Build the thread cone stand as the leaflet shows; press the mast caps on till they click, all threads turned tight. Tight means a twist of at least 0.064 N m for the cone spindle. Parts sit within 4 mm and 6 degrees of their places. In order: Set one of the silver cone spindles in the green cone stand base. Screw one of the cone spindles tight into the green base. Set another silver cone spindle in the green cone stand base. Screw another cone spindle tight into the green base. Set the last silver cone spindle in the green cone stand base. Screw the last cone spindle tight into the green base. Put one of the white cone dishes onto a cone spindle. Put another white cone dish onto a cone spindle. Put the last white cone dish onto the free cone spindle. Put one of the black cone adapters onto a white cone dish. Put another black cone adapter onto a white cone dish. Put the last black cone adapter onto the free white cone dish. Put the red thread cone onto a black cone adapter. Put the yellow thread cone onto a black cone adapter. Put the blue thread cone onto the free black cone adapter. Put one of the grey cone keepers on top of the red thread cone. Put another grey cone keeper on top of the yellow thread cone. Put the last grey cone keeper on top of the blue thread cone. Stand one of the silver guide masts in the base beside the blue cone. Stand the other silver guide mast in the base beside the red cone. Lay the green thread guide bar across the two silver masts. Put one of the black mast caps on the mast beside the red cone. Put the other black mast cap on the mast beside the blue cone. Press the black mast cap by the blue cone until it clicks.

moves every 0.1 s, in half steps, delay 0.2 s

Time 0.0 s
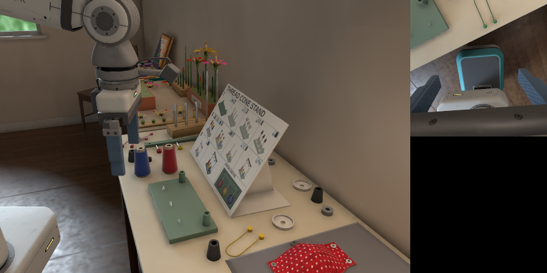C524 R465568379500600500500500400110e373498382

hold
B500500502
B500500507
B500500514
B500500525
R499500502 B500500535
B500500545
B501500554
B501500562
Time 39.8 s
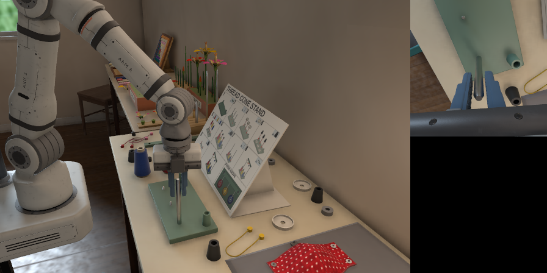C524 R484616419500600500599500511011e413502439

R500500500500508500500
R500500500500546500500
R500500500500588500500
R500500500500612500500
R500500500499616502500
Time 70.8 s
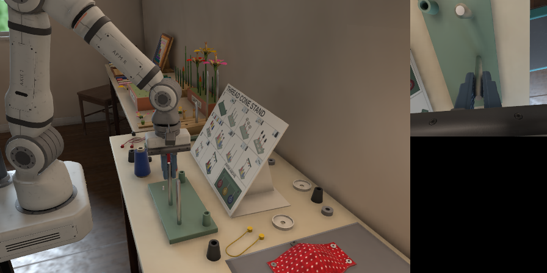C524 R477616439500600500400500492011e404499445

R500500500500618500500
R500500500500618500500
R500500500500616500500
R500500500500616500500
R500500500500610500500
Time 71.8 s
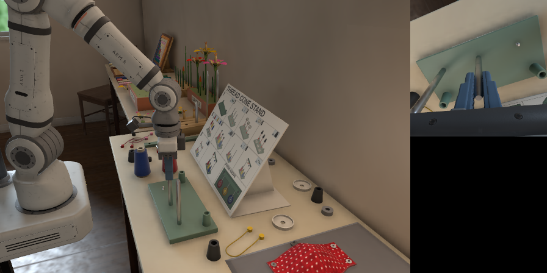C524 R477616439500600500490500600011e404499445

R500500500500500500508
hold
hold
R500500500500492500500
R500500500500454500500
R500500500500412500500
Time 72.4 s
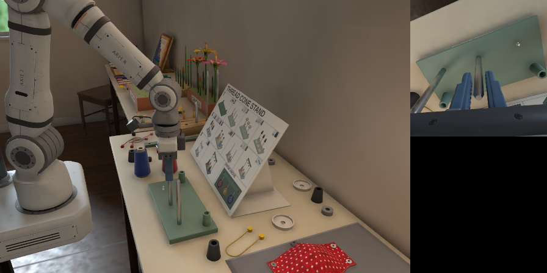C524 R477616439500600500490500599019e404499445

R500500500500388500500
R500500500500384500500
R500500500500384500500
R500500500500382500500
R500500500500382500500
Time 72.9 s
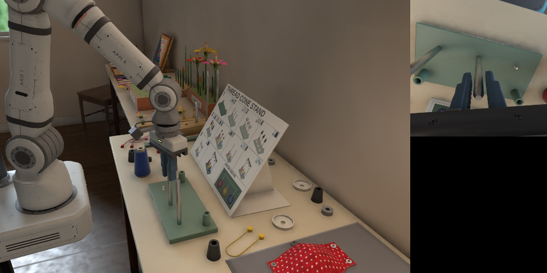C524 R477616439500600500421500561019e404499445

R500500500500382500500
R500498500500384500500
R500498500500384500500
R500500500498384499500
R500500500498382499500
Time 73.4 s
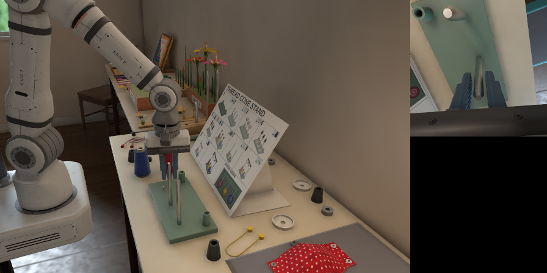C524 R477616439500600500411500455019e404499445

R500500500500382500500
R500500500500382500500
R500500500500384500500
R500500500500384500500
R500500500499384502500
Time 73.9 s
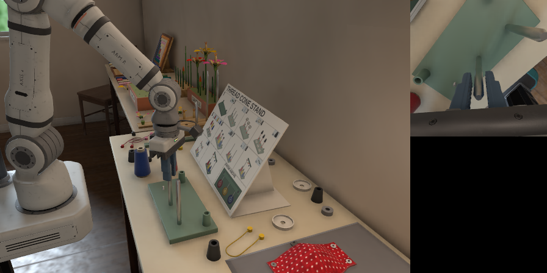C524 R477616439501600500483500402019e404499445

R500500500498382499500
R500498500498382499500
R498498499500382500500
R500500500500384500500
R500500500500384500500
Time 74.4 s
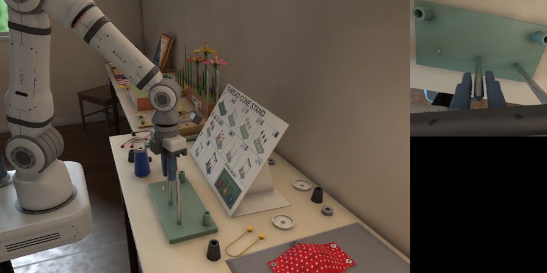C524 R477616439501600500575499434019e404499445

R500500500498382499500
R500500500498390499500
R500500500500428500500
hold
hold
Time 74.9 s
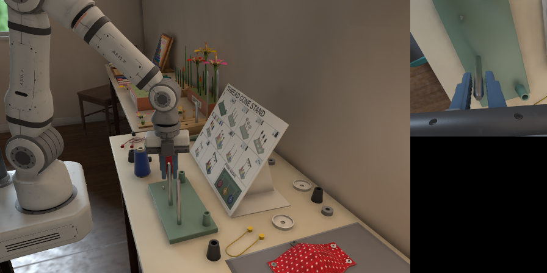C524 R477616439501600500597499526019e404499445

R500500500500500500481
hold
hold
hold
hold
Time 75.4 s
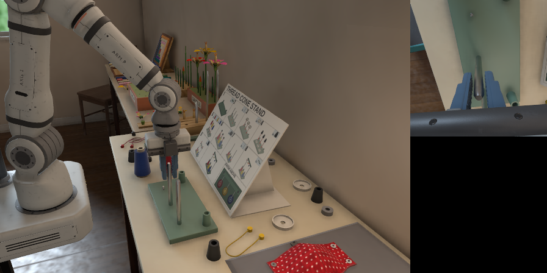C524 R477616439500600500595499531012e404499445

hold
R500500500500508500500
R500500500500546500500
R500500500500588500500
R500500500500612500500
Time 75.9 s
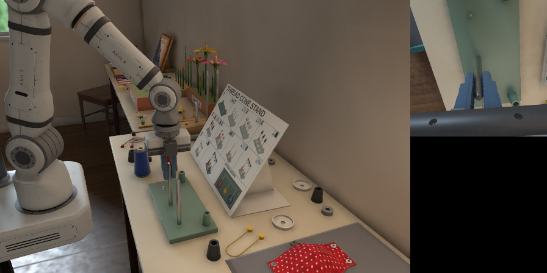C524 R477616439500600500599500511011e404499445

R500500500500616500500
R500500500500616500500
R500500500500616500500
R500500500500618500500
R500500500500618500500
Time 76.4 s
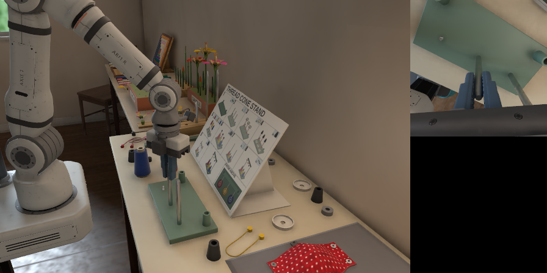C524 R477616439500600500570500428011e404499445

R500500500500618500500
R500500500501616498500
R500500500501616498500
R500500500500618500500
R500500500500618500500
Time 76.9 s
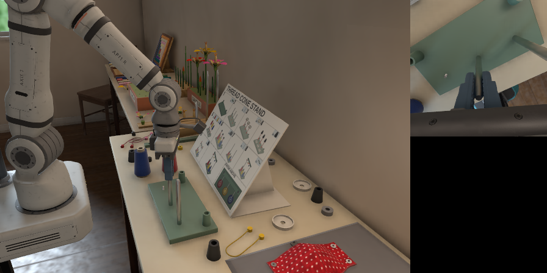C524 R477616439500600500475500403011e404499445

R500500500501616498500
R500500500501616498500
R500500500500618500500
R500500500500618500500
R500500500501618498500
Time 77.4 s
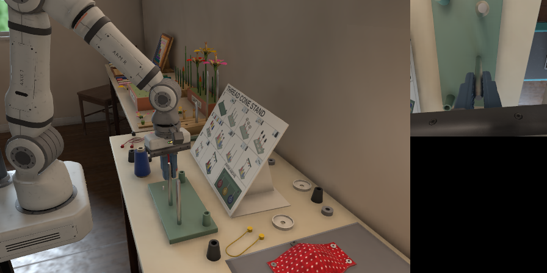C524 R477616439500600500404500472011e405499445

R500500500501616498500
R500500500500616500500
R500500500501618498500
R500500500501618498500
R500500500501618498500
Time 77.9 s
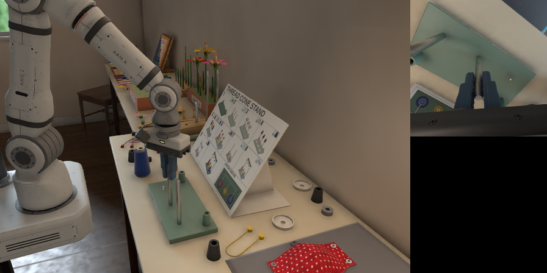C524 R477616439500600500426500567011e404499445

R500500500501610498500
R500500500501572498500
hold
hold
hold
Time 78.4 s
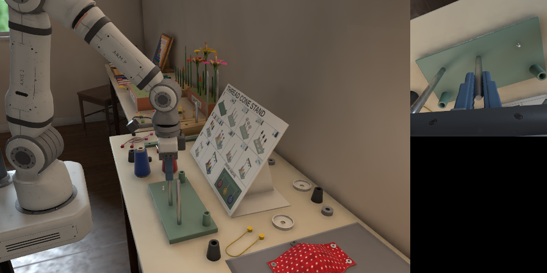C524 R477616439500600500490500599011e405499445

R500500500500500500510
R500500500500500500508
hold
hold
R500500500501476498500
R500500500500432500500
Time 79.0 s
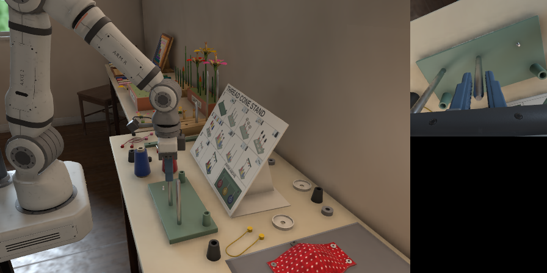C524 R477616439500600500489500599019e405500445

R500498500500398500500
R500498500500384500500
R500500500500382500500
R500500500500382500500
R500500500500384500500
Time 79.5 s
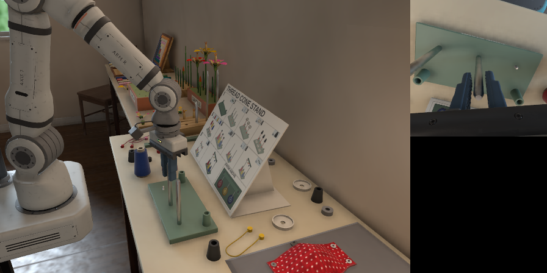C524 R477616439500600500415500553019e404499445

R500500500500384500500
R500500500500384500500
R500500500500382500500
R500500500500382500500
R500500500498382499500
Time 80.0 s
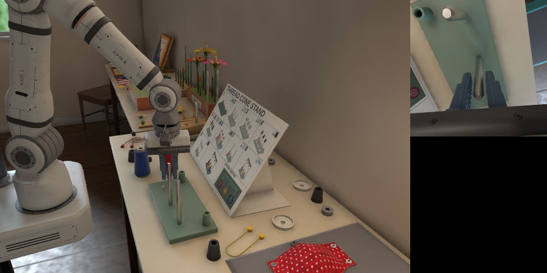C524 R477616439500600500407500464019e404499445

R500500500498384499500
R500498500500384500500
R500498500500384500500
R500500500500382500500
R500500500498382499500
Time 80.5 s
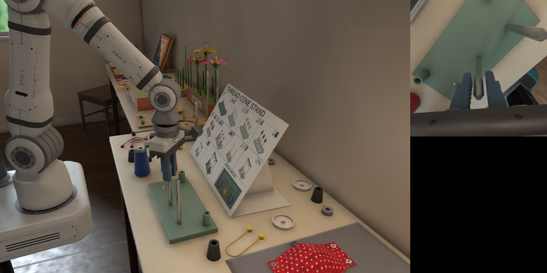C524 R477616439501600500482500402019e404499445

R500500500497382501500
R500500500499384502500
R500500500500384500500
R500500500500384500500
R500500500500382500500
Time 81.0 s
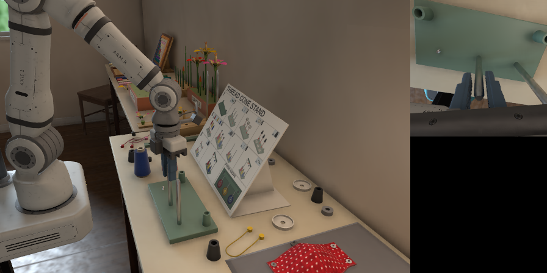C524 R477616439501600500581499442019e405499445

R500500500500382500500
R500500500500382500500
R498498499498408499500
R500500500498452499500
R500500500500486500500
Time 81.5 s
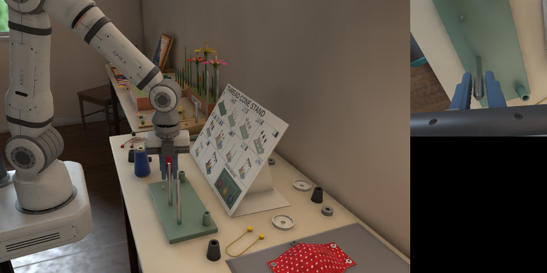C524 R477616439500600500597500525019e404499445

hold
R500500500500500500481
hold
hold
hold
hold
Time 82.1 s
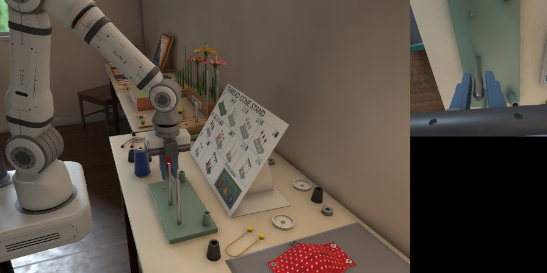C524 R477616439500600500595500531012e404499445

hold
R500498500500526500500
R500498500500568500500
R500498500500602500500
R500498500501614498500
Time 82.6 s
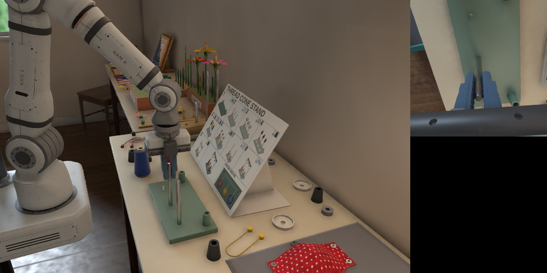C524 R477616439500600500598500520011e404499445

R500498500501618498500
R500498500501618498500
R500498500501616498500
R500498500501616498500
R500498500501618498500
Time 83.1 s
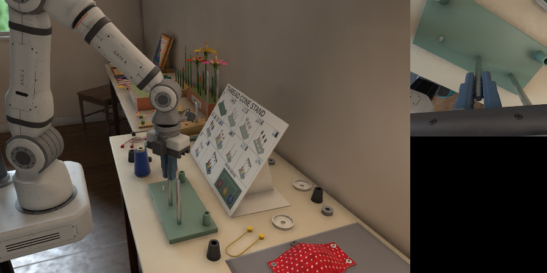C524 R477616439500600499569500428011e405500445

R500498500501618498500
R500498500501618498500
R500498500501616498500
R500498500501616498500
R500498500501618498500
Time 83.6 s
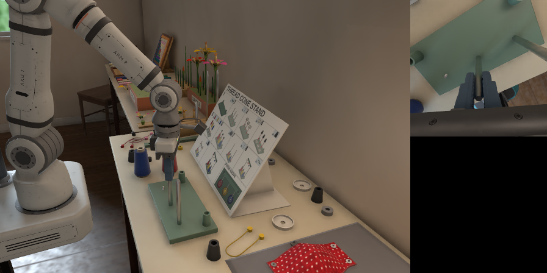C524 R477616439500600500465500406011e405500445

R500498500501618498500
R500498500500618500500
R500498500500616500500
R499498502500616500500
R499498502500616500500
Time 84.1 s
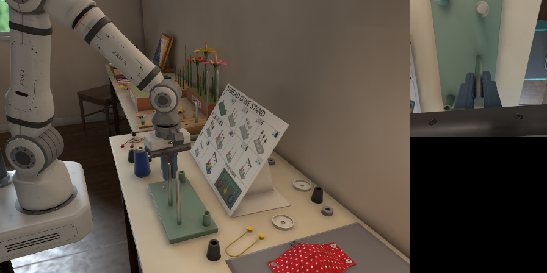C524 R477616439500600500404500472011e405500445

R500498500500618500500
R500498500500618500500
R500498500500618500500
R500498500500616500500
R500498500500616500500
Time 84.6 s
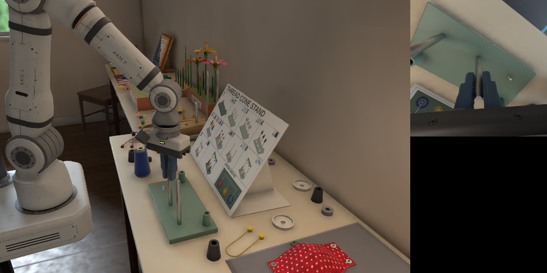C524 R477616439500600500426500568011e405500445

R500498500500592500500
R500498500500550500500
hold
hold
hold
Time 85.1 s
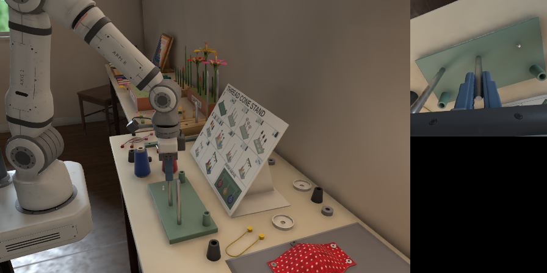C524 R477616439500600500490500599011e405499445

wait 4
R500496500500500500510
R500496500500500500508
hold
R500500500
R500500500500476500500
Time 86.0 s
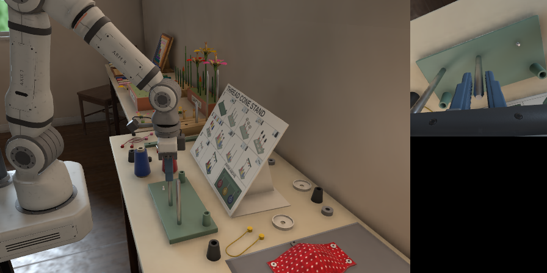C524 R477616439500600500490500599019e404499445

R500500500500432500500
R500500500500396500500
R500500500500384500500
R500500500500382500500
R500500500500382500500
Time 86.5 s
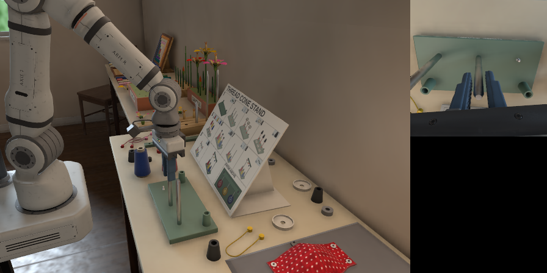C524 R477616439500600500435500576019e404499445

R500500500500382500500
R500500500500382500500
R500500500498382499500
R500500500498382499500
R500498500500382500500
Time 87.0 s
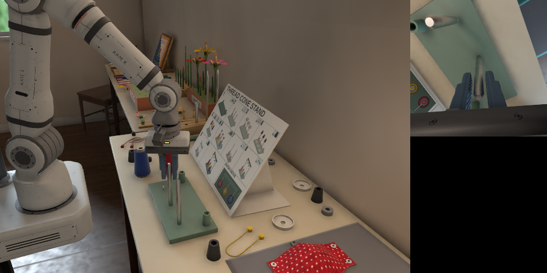C524 R477616439500600500402500483019e404499445

R500498500500382500500
R500500500500382500500
R500500500500382500500
R500500500499382502500
R500500500498382499500
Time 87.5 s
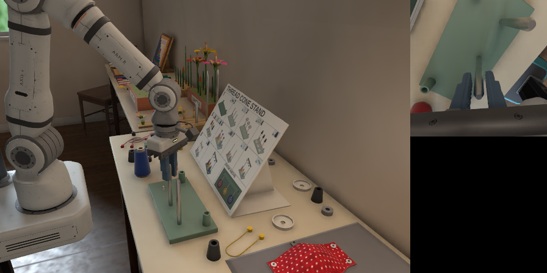C524 R477616439501600500474500403019e404499445

R500500500498382499500
R498500499500382500500
R500500500499382502500
R500500500500382500500
R500498500500382500500
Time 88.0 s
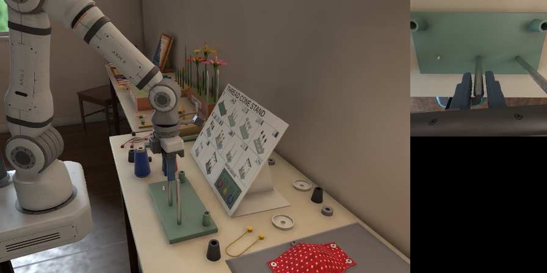C524 R477616439500600500562500422019e404499445

R500498500500382500500
R500500500498382499500
R500500500498382499500
R500500500500382500500
R500500500500382500500
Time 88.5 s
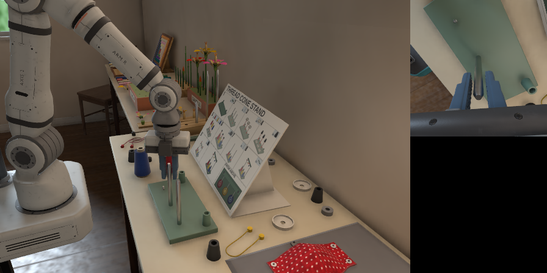C524 R477616439501600500599500514019e404499445

R500500500500408500500
R500498500500452500500
R500500500500486500500
hold
R500500500500500500481
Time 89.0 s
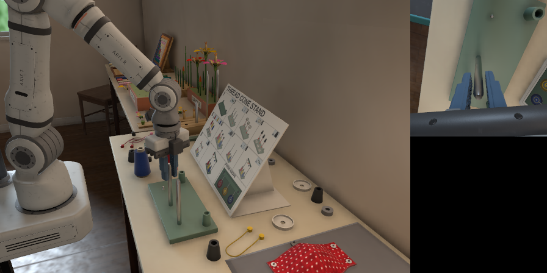C524 R477616439500600500572500569019e404499445

hold
hold
hold
hold
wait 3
R500500500500524500500
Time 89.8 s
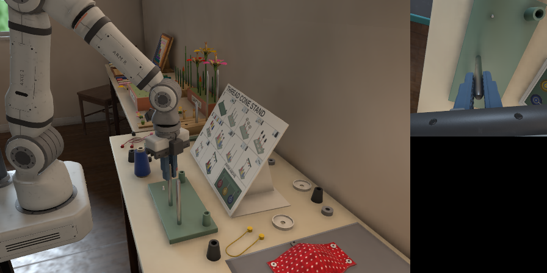C524 R477616439500600500572500569011e405499445

R500500500500568500500
R500500500500602500500
R500500500500616500500
R500500500500618500500
R500500500500618500500
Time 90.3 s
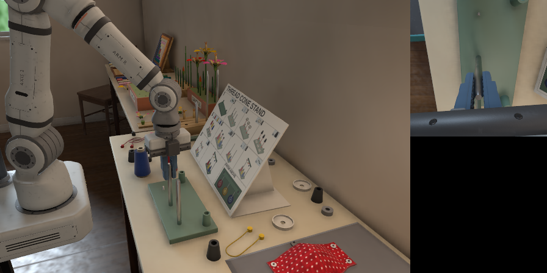C524 R477616439500600500596500526011e405499445

R500500500500616500500
R500500500500616500500
R500500500501618498500
R500500500501618498500
R500500500500616500500
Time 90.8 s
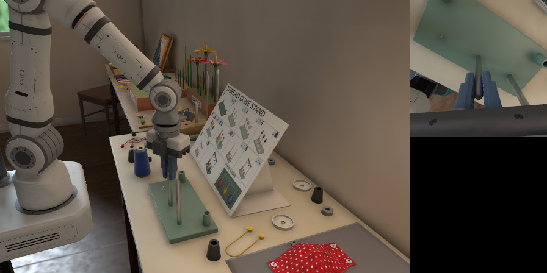C524 R477616439500600500572500431011e404499445

R500500500500616500500
R500500500501618498500
R500500500501618498500
R500500500500618500500
R500500500500616500500
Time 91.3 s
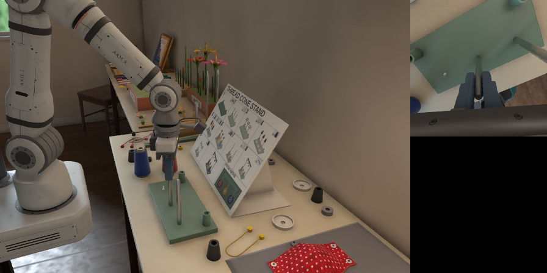C524 R477616439500600500478500402011e405499445

R500500500501616498500
R500500500501618498500
R500500500500618500500
R500500500500616500500
R500500500500616500500
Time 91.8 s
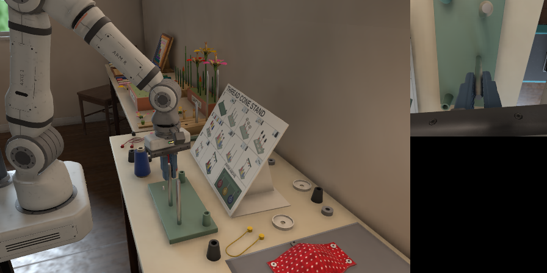C524 R477616439500600500402500478011e405500445

R500500500501618498500
R500500500500618500500
R500500500500618500500
R500500500501592498500
R500500500501550498500
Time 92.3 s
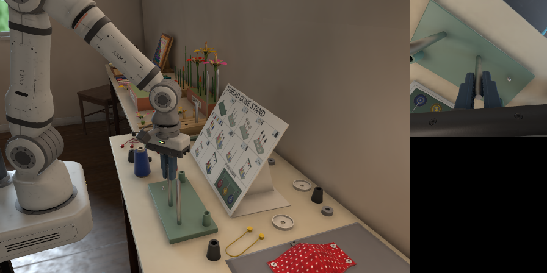C524 R477616439500600500423500564011e405500445

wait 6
R500502500
hold
hold
R500502500500526500500
R500502500500550500500
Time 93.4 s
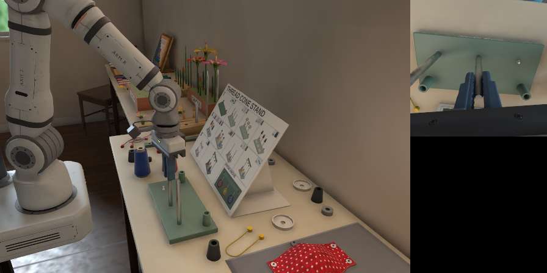C524 R477616439501600500447500585011e404499445

R500502500500564500500
R500502500500562500500
R500502500500540500500
R500502500500518500500
hold
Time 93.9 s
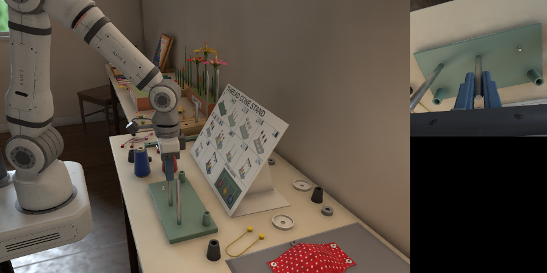C524 R477616439501600500486500599011e404499445

hold
R500502500500502500511
hold
hold
hold
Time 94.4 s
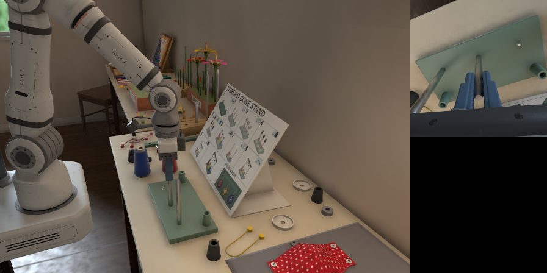C524 R477616439501600500490500599021e405500445

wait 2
R500482500
R500464500
R500446500
R499436502499498502512
R501430509499494502500
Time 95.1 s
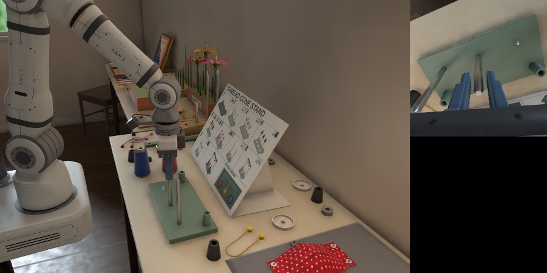C524 R477612439501600500490500600022e401499446

R503432520500490500500
R507448554500482500500
R510464592500472500500
R514478619500464500500
R515486628502458501500
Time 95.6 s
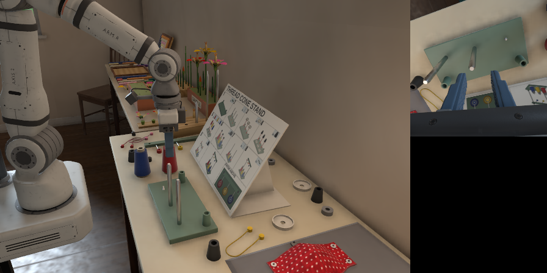C524 R478596447501600500481501598034e394498447

R514494630502452501500
R514496632502448501500
R514498632502448501500
R514500632502448501500
R516502632502448501500
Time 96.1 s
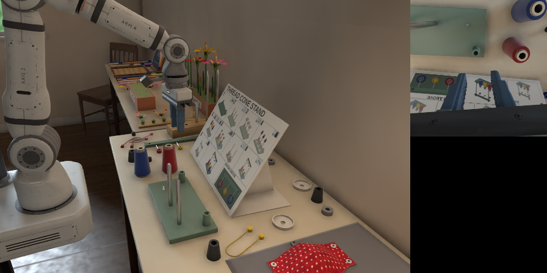C524 R481593479500600500444501583034e401499453

R516502632502450501500
R516502632500452500500
R514504632500456500500
R515504634502462501500
R515504634502470501500
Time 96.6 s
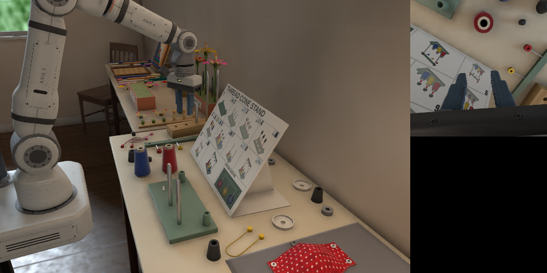C524 R485593515500600499412501548034e413504466

R515506634503482499500
R516508632503492499500
R516508632
R516510632
R514514632500500500500
